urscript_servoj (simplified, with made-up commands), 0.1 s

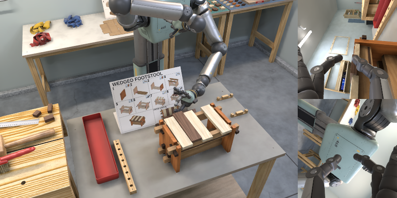R joints 134 34 -121 114 -28 104 7, 266 -108 1371, -93 8 -35, -34 -51 79, 27, tips 0 -23 145, 23 101 131, 0 21 146, -23 102 129. L joints 39 11 -81 79 11 18 41, 521 -261 1046, 29 -94 15, 8 -14 -99, 20, tips 0 20 144, 23 -100 131, 0 -18 147, -23 -99 132. Torso joints 846. Base. Camera 1312 -945 1995, -64 42 -65, 57 82 -3
right: servoj([2.3451, 0.5986, -2.1153, 1.9909, -0.4921, 1.8122, 0.1217])
right: rq_move(201)
right: set_thumb([0.000, -0.023, 0.145])
right: set_index([0.023, 0.101, 0.131])
right: set_middle([0.000, 0.021, 0.146])
right: set_ring([-0.023, 0.102, 0.129])
left: servoj([0.6866, 0.1930, -1.4165, 1.3733, 0.1849, 0.3115, 0.7149])
left: rq_move(214)
left: set_thumb([0.000, 0.020, 0.144])
left: set_index([0.023, -0.100, 0.131])
left: set_middle([0.000, -0.018, 0.147])
left: set_ring([-0.023, -0.099, 0.132])
set_torso([0.846])
set_base([0.000, 0.000, 0.0000])

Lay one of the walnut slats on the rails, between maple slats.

right: servoj([2.3443, 0.5984, -2.1150, 1.9905, -0.4923, 1.8126, 0.1219])
right: rq_move(200)
right: set_thumb([0.000, -0.024, 0.144])
right: set_index([0.023, 0.103, 0.128])
right: set_middle([0.000, 0.022, 0.146])
right: set_ring([-0.023, 0.103, 0.130])
left: servoj([0.7057, 0.1601, -1.4027, 1.3064, 0.1693, 0.3421, 0.7305])
left: rq_move(212)
left: set_index([0.023, -0.103, 0.129])
left: set_middle([0.000, -0.019, 0.147])
left: set_ring([-0.023, -0.102, 0.130])
set_base([0.000, 0.000, -0.0003])
